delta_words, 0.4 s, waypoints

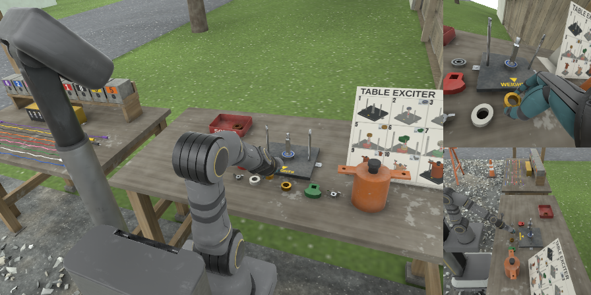R 78 665 831, -22 89 40, 87 0 49, 17, tips 13 18 104, 13 58 105, 6 37 54. Base. Camera 1532, -7 54 84, 99 13 0

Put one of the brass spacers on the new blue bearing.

R right 8 up 58 away 39 tipaway 0 close 15t502519495i503481494 B500500500
